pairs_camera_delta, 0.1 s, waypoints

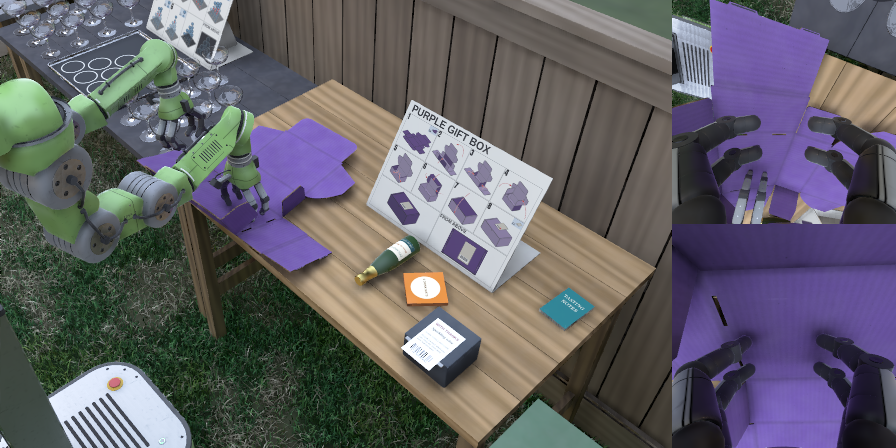R -233 -45 1803, 0 73 68, -73 -47 50, 70, tips 18 -43 146, 18 43 145, -18 43 146, -18 -43 145. L -404 -219 1899, 15 79 59, 51 -58 64, 46, tips 18 31 131, 18 -31 130, -18 -31 130, -18 31 130. Base. Camera 2033, 0 -72 -69

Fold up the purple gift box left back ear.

R: position x=-1 y=+15 z=+16 rotation rx=+0.4 ry=-0.8 rz=-1.0 grip=-1 thumb thumb_x=+0 thumb_y=-1 thumb_z=+0 index index_x=+0 index_y=+0 index_z=+0 middle middle_x=+0 middle_y=+0 middle_z=+0 ring ring_x=+0 ring_y=+1 ring_z=+0 | L: position x=+5 y=-4 z=+62 rotation rx=+0.5 ry=+9.0 rz=+7.2 thumb thumb_x=+0 thumb_y=+0 thumb_z=+0 index index_x=+0 index_y=-1 index_z=+0 middle middle_x=+0 middle_y=-1 middle_z=+0 ring ring_x=+0 ring_y=+1 ring_z=+0 | base forward=+0 left=+0 turn_left=+0.0
